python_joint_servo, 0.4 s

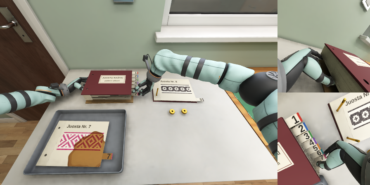R joints 98 44 -77 79 131 -80 149, 589 -1 46, -22 85 -48, 12 -47 -88, 7, tips 13 26 105, 13 54 106, 5 37 63. L joints 83 70 -97 72 27 44 115, 665 239 26, -1 -96 -30, -100 0 0, 48, tips 12 2 104, 12 -81 105, 5 -37 62. Torso joints 111. Base. Head -2 31. Camera 251 -1 453, 64 -3 -77, -3 -100 1
right.servo_j([1.707, 0.774, -1.338, 1.386, 2.288, -1.404, 2.607])
right.gripper.move(0.007)
right.move_thumb(0.013, 0.026, 0.105)
right.move_index(0.013, 0.054, 0.106)
right.move_middle(0.005, 0.037, 0.063)
left.servo_j([1.446, 1.215, -1.692, 1.256, 0.472, 0.770, 2.011])
left.gripper.move(0.048)
left.move_thumb(0.012, 0.002, 0.104)
left.move_index(0.012, -0.081, 0.105)
left.move_middle(0.005, -0.037, 0.062)
torso.move(0.111)
base.move(0.000, 0.000, 0.000)
head.move(-0.030, 0.549)

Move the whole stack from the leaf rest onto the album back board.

right.servo_j([1.761, 0.826, -1.312, 1.414, 2.371, -1.462, 2.633])
right.gripper.move(0.005)
right.move_thumb(0.013, 0.026, 0.104)
right.move_index(0.014, 0.049, 0.105)
right.move_middle(0.006, 0.036, 0.062)
left.servo_j([1.522, 1.282, -1.701, 1.350, 0.473, 0.716, 2.088])
left.move_thumb(0.015, 0.002, 0.105)
left.move_index(0.014, -0.081, 0.105)
